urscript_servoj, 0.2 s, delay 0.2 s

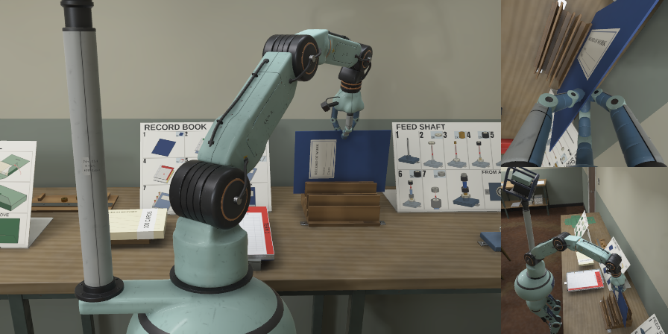R joints 38 43 54 13 68 -41, 567 -393 265, 25 0 -97, 97 -1 25, 0, tips 0 -9 146, 5 3 146, -5 4 146. Torso joints 312. Base. Camera -890 -33 683, 94 -5 -34, -5 -100 1
servoj([0.6690, 0.7543, 0.9408, 0.2221, 1.1851, -0.7153])
rq_move(255)
set_thumb([0.000, -0.009, 0.146])
set_index([0.005, 0.003, 0.146])
set_middle([-0.005, 0.004, 0.146])
set_torso([0.312])
set_base([0.000, 0.000, 0.0000])

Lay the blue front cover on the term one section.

servoj([0.6717, 0.7583, 0.7407, 0.1956, 1.3977, -0.6360])
rq_move(191)
set_thumb([0.000, 0.018, 0.128])
set_index([-0.027, -0.016, 0.115])
set_middle([0.026, -0.015, 0.116])
set_base([0.000, 0.000, -0.0001])
